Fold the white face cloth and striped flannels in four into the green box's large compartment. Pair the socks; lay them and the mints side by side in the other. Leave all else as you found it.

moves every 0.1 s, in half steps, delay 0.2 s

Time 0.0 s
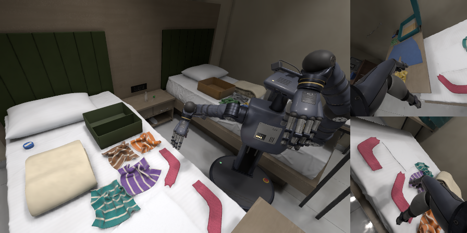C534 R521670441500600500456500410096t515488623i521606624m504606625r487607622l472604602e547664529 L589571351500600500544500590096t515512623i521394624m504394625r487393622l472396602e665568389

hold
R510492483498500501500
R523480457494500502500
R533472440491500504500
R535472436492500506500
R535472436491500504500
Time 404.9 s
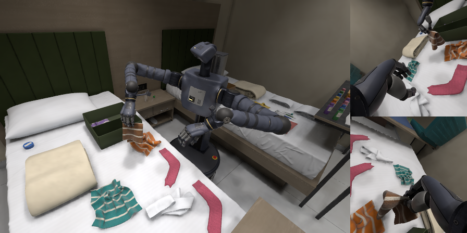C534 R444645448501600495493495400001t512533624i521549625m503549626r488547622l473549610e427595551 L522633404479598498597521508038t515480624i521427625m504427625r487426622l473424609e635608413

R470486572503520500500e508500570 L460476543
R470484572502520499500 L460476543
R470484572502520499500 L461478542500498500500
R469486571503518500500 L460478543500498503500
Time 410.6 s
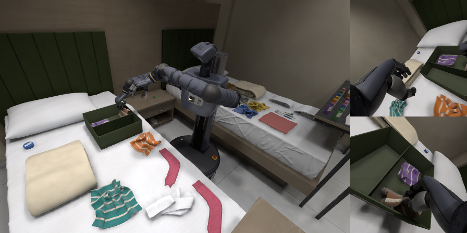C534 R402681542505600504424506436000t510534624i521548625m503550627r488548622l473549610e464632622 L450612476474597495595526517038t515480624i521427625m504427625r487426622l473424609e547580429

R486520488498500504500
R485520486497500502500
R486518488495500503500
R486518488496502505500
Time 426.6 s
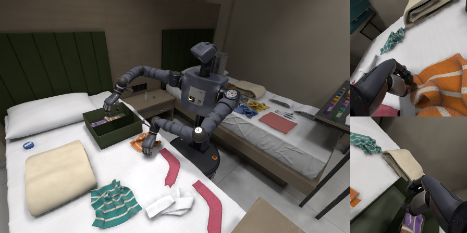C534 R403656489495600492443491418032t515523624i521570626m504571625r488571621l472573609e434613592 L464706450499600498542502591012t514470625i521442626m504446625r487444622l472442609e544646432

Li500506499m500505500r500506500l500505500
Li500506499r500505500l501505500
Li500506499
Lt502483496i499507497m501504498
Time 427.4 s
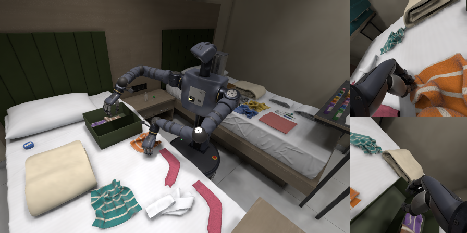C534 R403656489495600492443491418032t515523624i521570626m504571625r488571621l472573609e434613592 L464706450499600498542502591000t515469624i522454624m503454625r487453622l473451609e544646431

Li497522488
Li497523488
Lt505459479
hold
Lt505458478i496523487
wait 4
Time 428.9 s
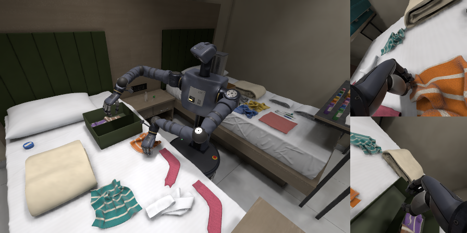C534 R403656489496600492443491418032t515523624i521570626m504571625r488571621l472573609e434613592 L464704449500600498542502591000t516464624i522450626m503455624r487453622l472451609e544646432

R500502497 L492480489498502501500
R500502490 L487480478498506501500
R503502483 L481482467498510501500
R506502481 L480482461498510501500
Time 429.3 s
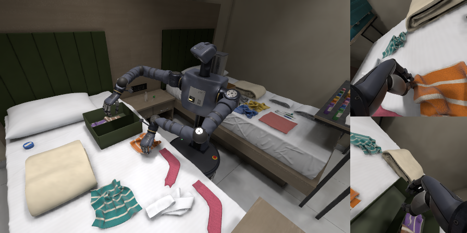C534 R403656488496600492443491418032t515523624i521570626m504571625r488571621l472573609e434613592 L462700446499600496544504590000t516464624i522450626m503455624r487453622l472451609e544646431

R506502481501502502500 L478482459498510501500
R506500481 L477480460498512501500
R508500480 L478482459498512501500
R506502481 L478482459498510501500e502478489
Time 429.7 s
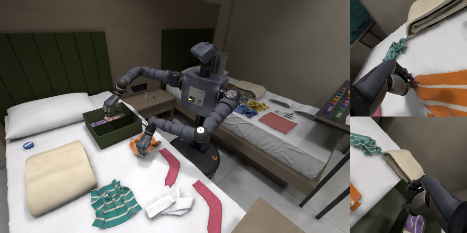C534 R404657485495600493442491419032t515523624i521570626m504571625r488571621l472573609e432613588 L458696439498600495550505586000t517464624i522450626m503456624r487453622l472451609e545643428

R506502481 L478482459498510501500
R506502481500502500500e492492481 L477480460498512501500e499490496
R507502478 L480480461498512501500e504486492
R514506471500502500500 L490486458498512501500e510482486
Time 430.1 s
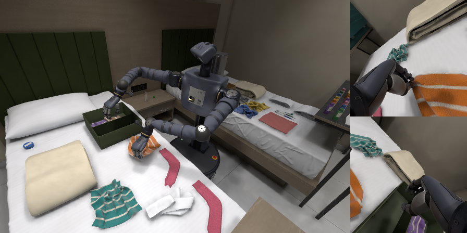C534 R405657481495600493442491419032t515523624i521570626m504571625r488571621l472573609e431613584 L453693430497600495557506582000t517464624i522450626m504456624r487453622l472451609e545639426

R519514465502502499500 L501490453496512501500e518484480
R523514459502502499500 L504492451494512499500
R524514458 L504492451496514498500
R523514459500502500500 L505490452494514499500
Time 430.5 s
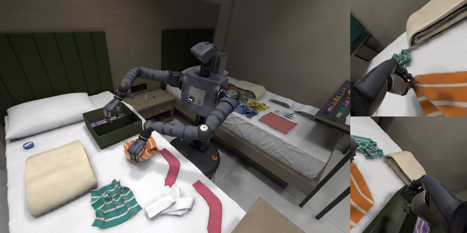C534 R408659473495600494441492420032t515523624i521570626m504571625r488571621l472573609e428612578 L450689419496600492565508575000t517464624i522450626m504457623r487453622l472451609e547635424

R523514459 L505490452494514499500m501507496
R523514459502502499500 L505490452496514498500
R524514461502504499500 L505492452497512500500
R520514466 L510496459497510500500
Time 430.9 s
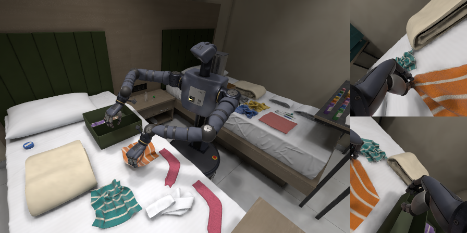C534 R413662464496600494440493421032t515523624i521570626m504571625r488571621l472573609e426613569 L451687409497599489573510568000t517464624i522450626m505458623r487453622l472451609e551633420

R518516473501502502500 L516500467497508500500
R516518474502502503500 L518502473497508500500m500507495
R518518473 L518502473497508500500
R518518473503502500500 L516502471498506501500
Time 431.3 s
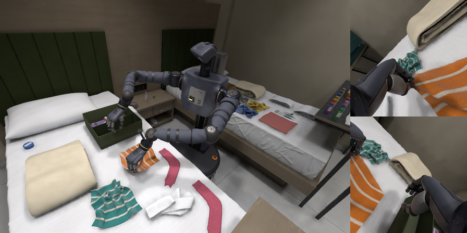C534 R417666457495600495438494422032t515523624i521570626m504571625r488571621l472573609e425615560 L454687400497599487578511562000t517464624i522450626m505458623r487453622l472451609e555632417

R516518474503502500500 L518502470498506501500e520494486
R516518474502502503500e500498466 L519502472497508500500
R517518476502502503500 L519502472497508500500
R516516474 L516502471497506500500
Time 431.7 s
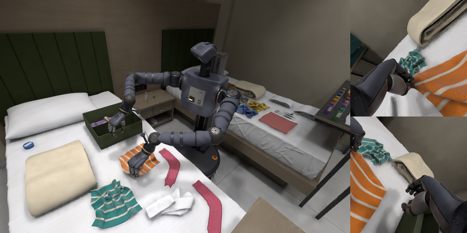C534 R420669452495600497437494422032t515523624i521570626m504571625r488571621l472573609e425616553 L457687395496599486581512558000t517464624i522450626m505458623r487453622l472451609e559632415

R515518477503502500500 L516502474499506498500
R510510486 L510500483500504500500
R504502495
hold
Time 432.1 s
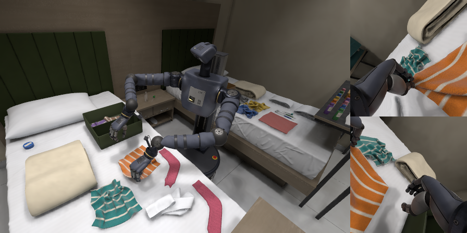C534 R424674446493600499436495423032t515523624i521570626m504571625r488571621l472573609e425617545 L461688388496599484584512553000t517464624i522449626m505458623r487453622l472451609e563632412

hold
hold
hold
hold
hold
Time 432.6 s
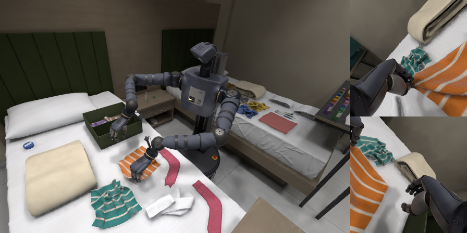C534 R424674446493600499436495423032t515523624i521570626m504571625r488571621l472573609e425617544 L461688388495599485584512553000t517464624i522449626m505458623r487453622l472451609e564632412

R505502504 L500510497t503464481i496522489m500503497r500498500l499498500
R512504506 L500520493t500482492i498506496m499490501r500492500l499493501
R513506508499500498500 L500524493t498504499i499487500m499479503r500482500l499481501
R513506508 L500522493t498514501i499482501m499474504r499480500l500480500
R512506506 L500522493t498518502i499481499m500479502r500486500
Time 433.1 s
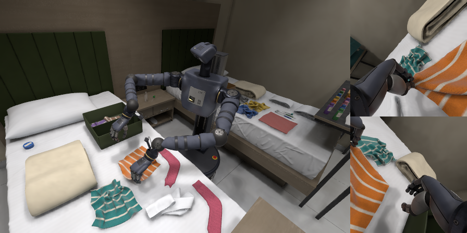C534 R425674447493600499436495423032t515523624i521570626m504571625r488571621l472573609e425617545 L461689387495599485584512553000t517464624i522449626m505458622r487452622l472450609e564633413

R513506505 L500522490t499512501i500489499r501492500l501493499
R513506508 L500522490t500503500i500497499m500496500r501497500l501497499
R513504508499500498500 L500520493i500501500
R515506507 L500512497m500501500
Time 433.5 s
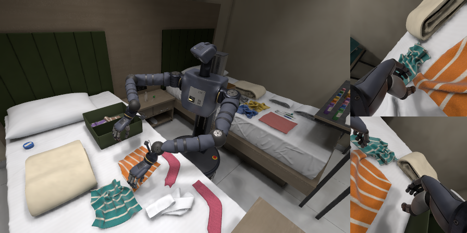C534 R428675448494600499436495423032t515523624i521570626m504571625r488571621l472573609e425618546 L461695385495599485584512553033t515477624i521429625m504430625r487431622l472429610e563635414

R515506507 L500500497m500501500
R515508507
R515508507 L502494499
R513508508 L502496499
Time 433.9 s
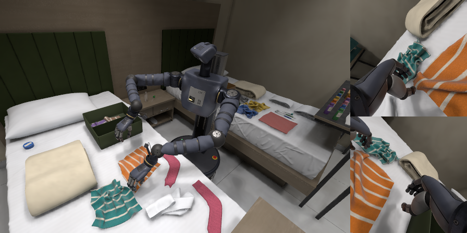C534 R431677450494600498436495423032t515523624i521570626m504571625r488571621l472573609e425619547 L461698384495599485584512553032t515477624i521429625m504429625r488429622l473428609e562637414

R515508507 L503492500
R520514508 L513480505
R526520509499498498500 L524466510500502497500e526476482
R530522511 L530460511
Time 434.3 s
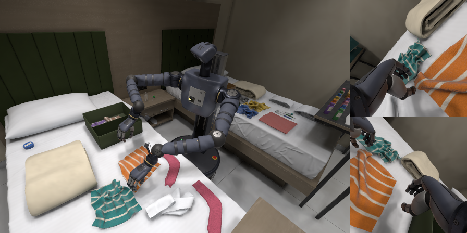C534 R434679452494600498436495423032t515523624i521570626m504571625r488571621l472573609e425620547 L461696384495599485584512553032t515477624i521430625m504430625r488429622l473428609e563636414

R530522511500500497500 L528460512503504498500
R531522510500500497500 L526460513
R529522509500498497500 L526460513500502497500
R529522509499498496500 L528460512500502497500
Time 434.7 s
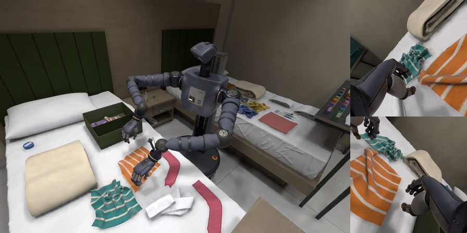C534 R439682453495600498436495423032t515523624i521570626m504571625r488571621l472573609e426622547 L466689386496599485585511552032t515477624i521430625m504430625r488429622l473428609e569632410

R529524509e500508500 L529462514502502496500
R524524510 L536476526502502496500
R519520506 L541492537503502498500e539490490
R517520507 L546500541503502498500
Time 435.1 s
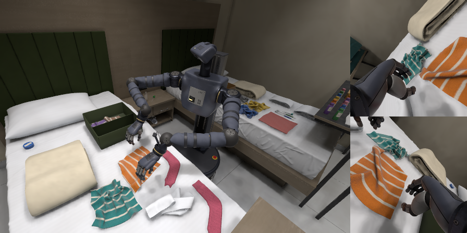C534 R447688456498600497437497422032t515523624i521570626m504571625r488571621l472573609e426625547 L473680389498599486586509550032t515477624i521430625m504430625r488429622l473428609e576628407

R517522507 L546500541502504496500
R516522508 L546502544
R515520507 L546502544502502496500
R516522506502500499500 L546500544502502496500
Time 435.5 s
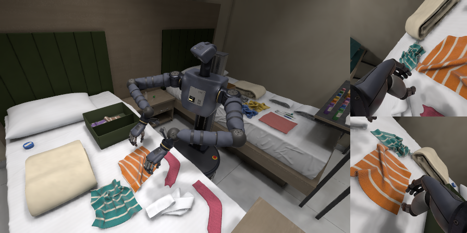C534 R451693457498600497437497422032t515523624i521570626m504571625r488571621l472573609e426628546 L483679398499599487587507549032t515477624i521430625m504430625r488429622l473428609e585626405

R516520506 L542498539502502496500e529492496
R511512505 L526500523
L509500509
hold
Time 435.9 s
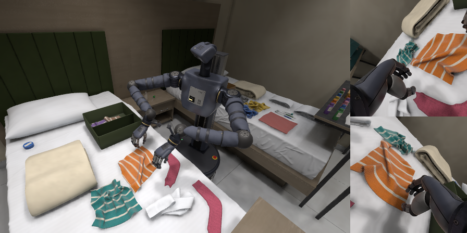C534 R453697458499600498437498422032t515523624i521570626m504571625r488571621l472573609e427630545 L491679406501599488588505548032t515477624i521430625m504430625r488429622l473428609e592626404

hold
R500510500
R503522500
R503526500
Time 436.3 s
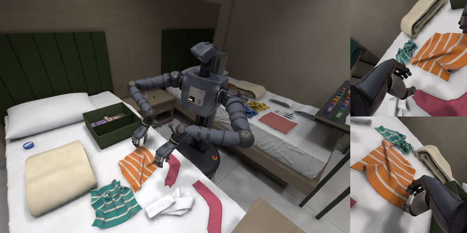C534 R454698459499600498437498422032t515523624i521570626m504571625r488571621l472573609e427631545 L494679408502599489588504547032t515477624i521430625m504430625r488429622l473428609e593626404

R503524500
R501518502
R501512502
R500508500
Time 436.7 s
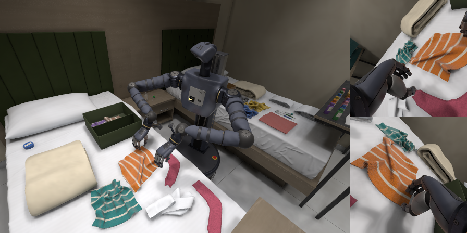C534 R455703459499600498437498422032t515523624i521570626m504571625r488571621l472573609e428633545 L494679408502599489588504547032t515477624i521430625m504430625r488429622l473428609e593626404

R500508500
R500508500e499498498
R500508500e499496496
hold
